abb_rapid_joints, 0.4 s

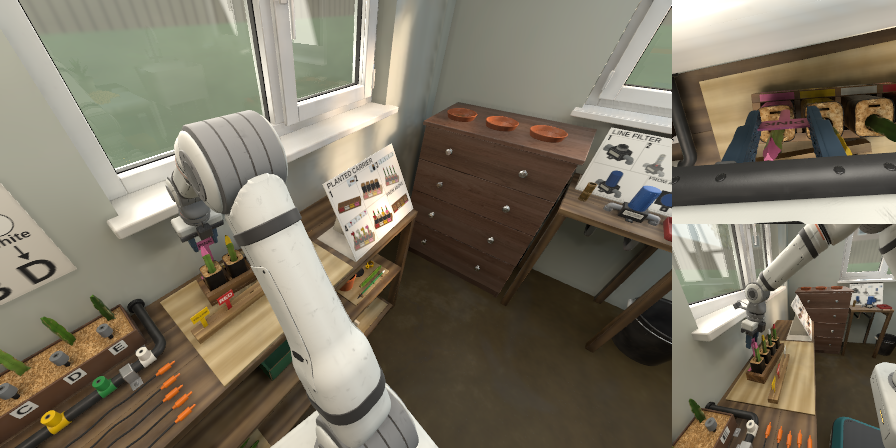R joints -6 30 95 0 38 -1, 678 67 188, 29 4 -96, 11 -99 0, 45. Torso joints 408. Camera -7 100 730, 63 -45 -64, -59 -81 0
MoveAbsJ [-6.1,30.1,95.2,0.5,37.9,-0.8], vmax, fine, tool0;
g_MoveTo 45.1;
Set_torso [407.8];

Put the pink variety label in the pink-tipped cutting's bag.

MoveAbsJ [-7.6,29.6,96.1,-0.3,37.4,1.3], vmax, fine, tool0;
g_MoveTo 37.8;
